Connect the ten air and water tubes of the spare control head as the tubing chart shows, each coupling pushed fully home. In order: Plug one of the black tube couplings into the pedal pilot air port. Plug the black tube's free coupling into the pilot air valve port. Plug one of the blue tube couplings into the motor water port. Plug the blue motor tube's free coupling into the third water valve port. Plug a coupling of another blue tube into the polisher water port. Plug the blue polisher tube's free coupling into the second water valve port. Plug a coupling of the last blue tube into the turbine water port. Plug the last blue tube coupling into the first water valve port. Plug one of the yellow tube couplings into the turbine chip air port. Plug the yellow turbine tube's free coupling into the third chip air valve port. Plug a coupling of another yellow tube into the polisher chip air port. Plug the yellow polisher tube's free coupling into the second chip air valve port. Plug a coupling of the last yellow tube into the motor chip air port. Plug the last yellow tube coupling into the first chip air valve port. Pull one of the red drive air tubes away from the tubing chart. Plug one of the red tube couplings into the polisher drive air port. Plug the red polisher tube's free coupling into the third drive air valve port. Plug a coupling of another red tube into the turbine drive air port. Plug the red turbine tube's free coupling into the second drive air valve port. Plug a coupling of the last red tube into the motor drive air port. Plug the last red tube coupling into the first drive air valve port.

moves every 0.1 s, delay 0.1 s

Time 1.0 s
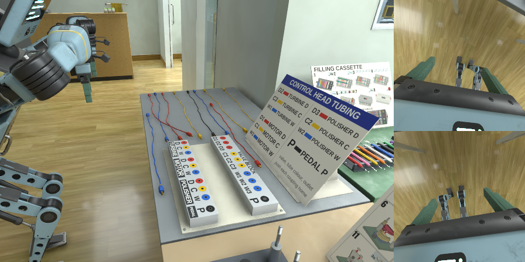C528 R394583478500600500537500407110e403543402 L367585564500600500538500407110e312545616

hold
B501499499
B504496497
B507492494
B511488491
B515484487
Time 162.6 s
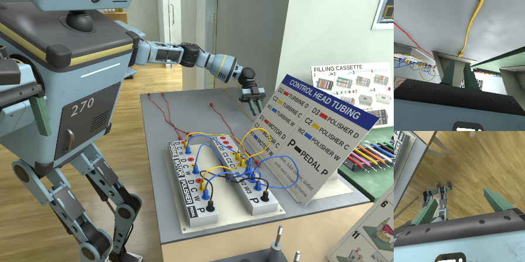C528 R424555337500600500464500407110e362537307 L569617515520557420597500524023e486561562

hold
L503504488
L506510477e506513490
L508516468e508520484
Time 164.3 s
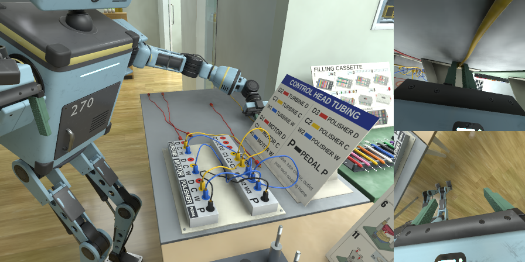C528 R424555337500600500464500407110e362537307 L573628500520557420597499524014e490572553

L498484498501501501500
L495470497504504500500
L489460495508510501500
L482453490512515502500
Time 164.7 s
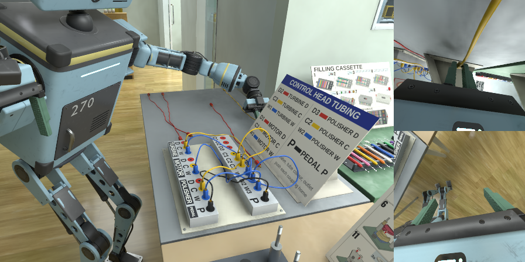C528 R424555337500600500464500407110e362537307 L572622500518559421598500522014e489568556

L474451484515519502500
L467453481517521501500
L461458478519522500500e506471498
L458464474519523498500
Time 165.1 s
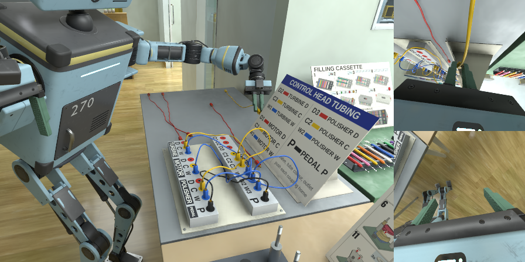C528 R424555337500600500464500407110e362537307 L562602494498574433600499496014e491556558

L457469471519524496500
L458474467519524495500
L461480464519524494500
L463485461518524492500
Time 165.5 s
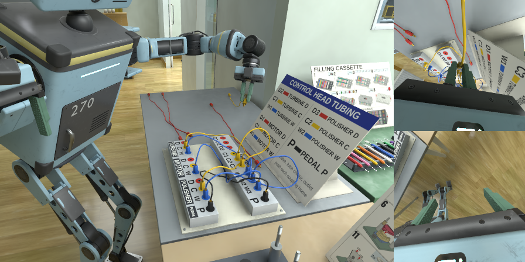C528 R424555337500600500464500407110e362537307 L544588482485590460593499463014e494547554

L465488459516524490500e519483466
L466491457515524488500e518483463
L467495455514524487500e518484456
L469497454513523486500e516484452
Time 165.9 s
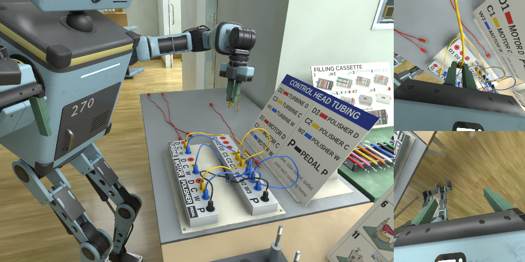C528 R424555337500600500464500407110e363537307 L528583464491599489574499433014e502540540

L469497453512523485500e513482449
L468497453510523484500
L468497453508523483500
L468502452507523482500
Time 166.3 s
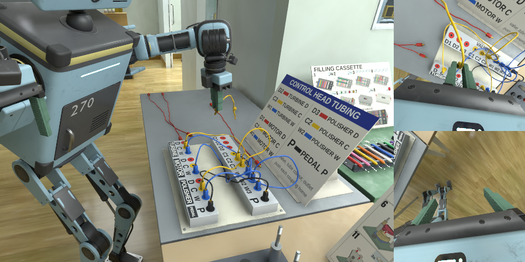C528 R424555337500600500464500407110e362537307 L514582445513599506547500412014e507533518

L468511453505523482500
L471525457503522483500e495500445
L477540466502521483500
L484548477501519485500
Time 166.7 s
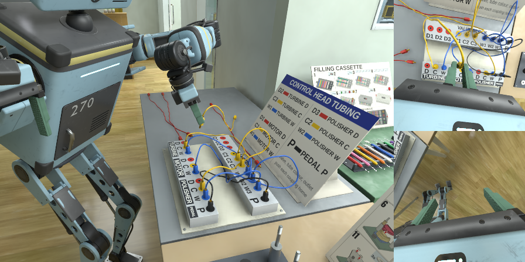C528 R424555337500600500464500407110e362537307 L501587425541591505515499401014e507530493

L491550488500516488500
L496544495499511492500e499521487
L498535498499505496500
L499521499
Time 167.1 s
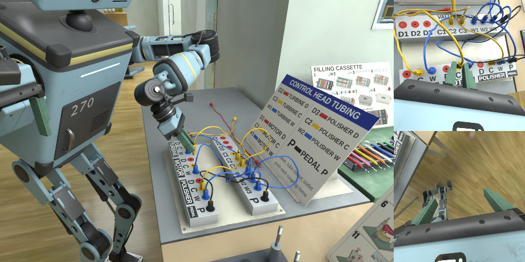C528 R424555337500600500464500407110e362537307 L496607419557582495492500400014e505539482

L500510500
L501502500500500500500
hold
hold
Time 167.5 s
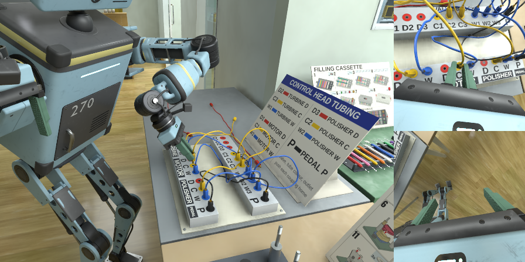C528 R424555337500600500464500407110e362537307 L496613418558581494490499400014e505542481

hold
hold
L500502500500500499500
L500505500501500498500
L499507500
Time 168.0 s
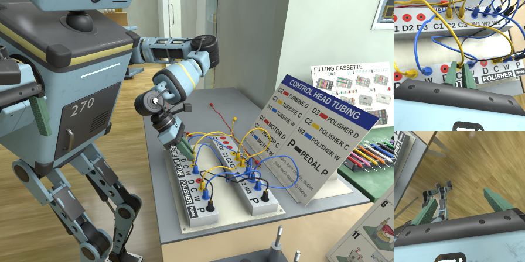C528 R424555337500600500464500407110e362537307 L496613418558581494490499400014e505543481

L499508500
L499508501
L499508501500500501500
L499507500
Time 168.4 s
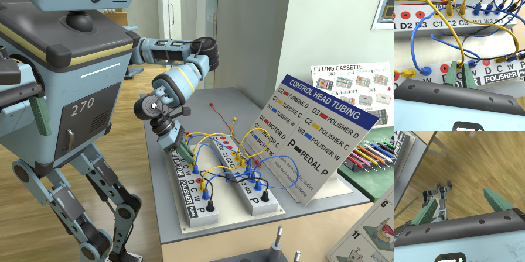C528 R424555337500600500464500407110e362537307 L496616418560580495490500400014e505545480

hold
hold
L499510501500501502500
L498515502501501503500
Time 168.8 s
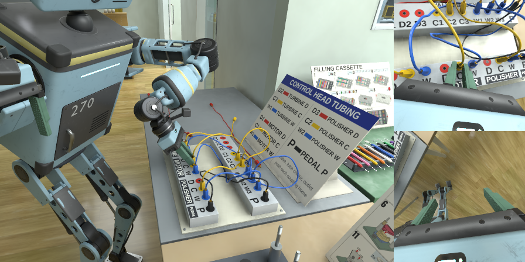C528 R424555337500600500464500407110e362537307 L496617418560580495491500400014e505545480

L498515502
L499510502
L499504501500500502500e500497500
L500500500500500500500e499496498
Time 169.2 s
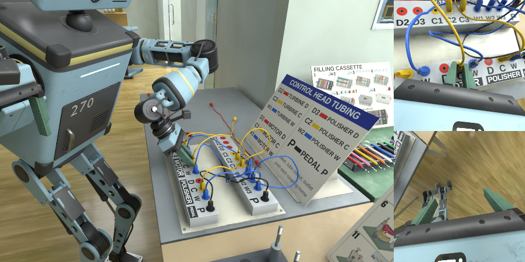C528 R424555337500600500464500407110e362537307 L496618418559580494490500401014e505547480

L500499499
hold
hold
L500499500499500500510
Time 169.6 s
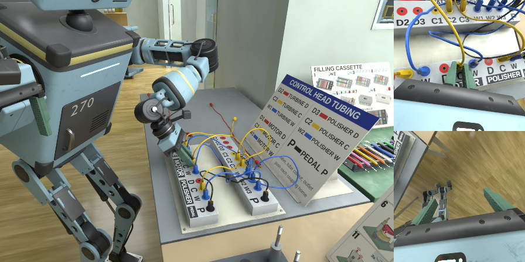C528 R424555337500600500464500407110e362537307 L496618418559580494490500400014e505546479

L500499500499500500509
hold
hold
L496495500
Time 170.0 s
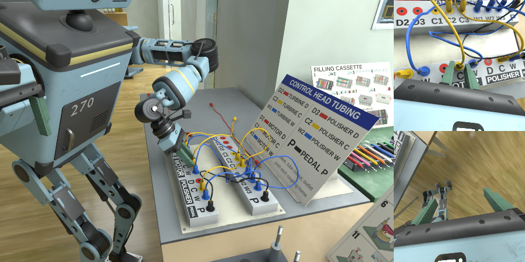C528 R424555337500600500464500407110e362537307 L496618418559580494490500400023e505546480

L489486501
L486474503501502502500
L486463506501506506500e502475513
L492454510502511511500
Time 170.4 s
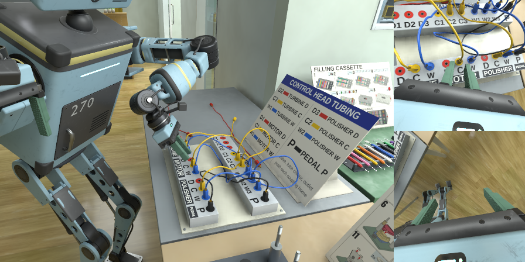C528 R424555337500600500464500407110e362537307 L491610419557582493488500401023e505543480

L500448515504516515500
L509450524505518517500
L516460535507520519500
L521475544509521519500
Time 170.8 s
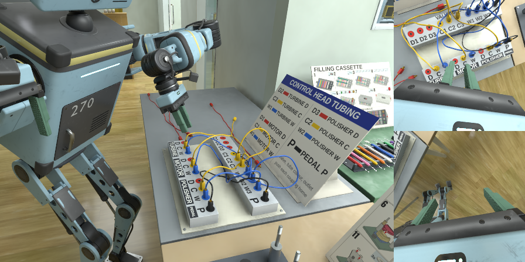C528 R424555337500600500464500407110e362537307 L492589427536592487465500406023e507530499

L524488550510521519500
L525500553511522519500e492509552
L525506553513522518500
L524509552515523517500
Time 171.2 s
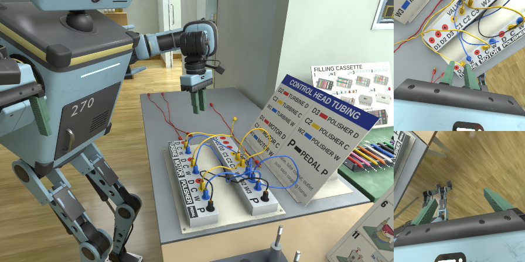C528 R424555337500600500464500407110e362537307 L502585448506600495437500422023e505532526

L523511550517523515500
L523513549518523513500
L523514550519523512500e499498502
L523514550520522510500e500486496
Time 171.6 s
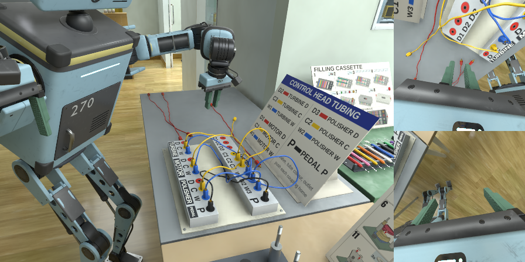C528 R424555337500600500464500407110e362537307 L513590470487597520414499448023e504536534

Re500501500 L523514550521522508500e499480493
L524515551522523507500e500487493
L525516552522523505500e501496495
L524521551522522502500e502506499
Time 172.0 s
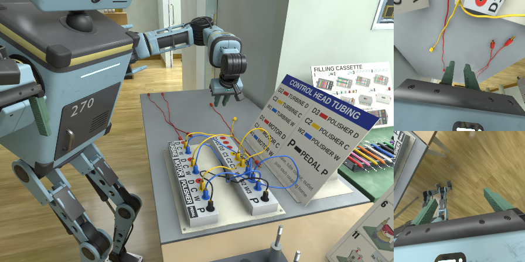C528 R424555337500600500464500407110e362537307 L523596491488585552402499478023e503531533

L523526551521522501500e501510502
L520530547519520500500e501513503
L516533541517518498500
L513531532513514497500
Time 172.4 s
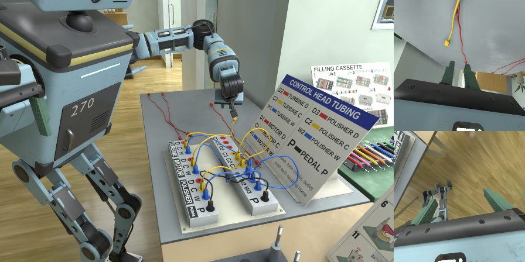C528 R424555337500600500464500407110e362537307 L532608512505566575400499507023e504534534

L509527524508509498500
L506519515504505499500
hold
L501501501
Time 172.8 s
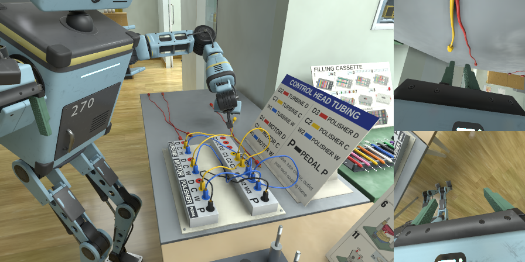C528 R424555337500600500464500407110e362537307 L535618521515558580402499519023e504540534

hold
hold
L509504504500502500500
L518509509500504500500
L520517511500506500500
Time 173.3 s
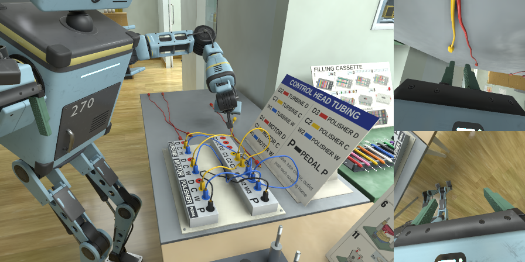C528 R424555337500600500464500407110e362537307 L536618522516558580402500520023e504541535

L517522510500506499500e500517502
L509520506500504499500e499518504
L503513503500502500500e499513503
L501509501
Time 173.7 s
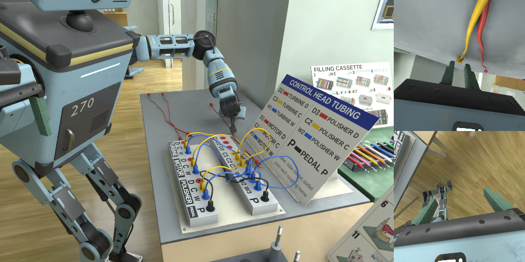C528 R424555337500600500464500407110e362537307 L543626526522557579404500527023e504546535

L500507500
hold
L500501500
hold
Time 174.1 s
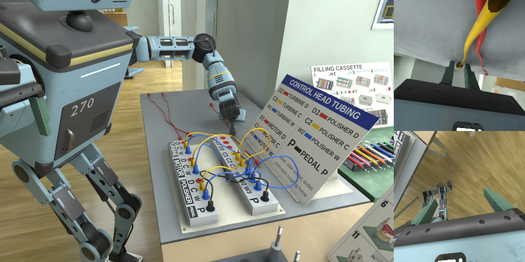C528 R424555337500600500464500407110e362537307 L544629526523557579404500528023e504549535

hold
L500501500500500500477
hold
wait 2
L499495499499500501500
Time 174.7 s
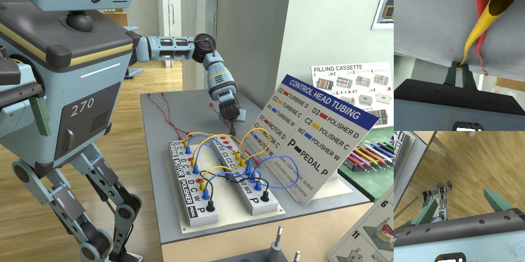C528 R424555337500600500464500407110e362537307 L544629526523557579404501528014e504549535

L499483497498499501500
L499469492494498501500
L497460486488495503500
L495458474481493505500
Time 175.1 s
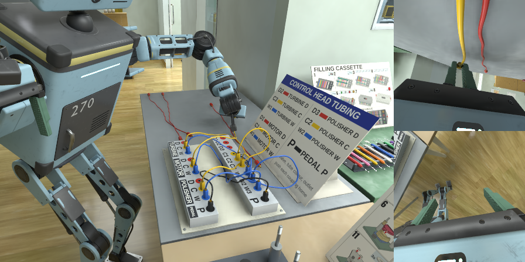C528 R424555337500600500464500407110e362537307 L543622524521560577404500527014e503545538

L493461460475491505500e493478510
L491470449471490505500
L491480443469489504500
L490490443469489504500
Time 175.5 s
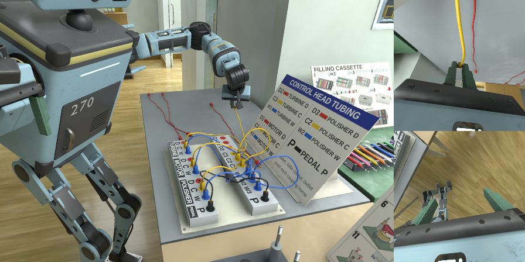C528 R424555337500600500464500407110e362536308 L540605508509584553401501515014e500536543

L492492443469489502500e498500504
L494494441468489500500
L496496441468489499500
L498498440468489498500
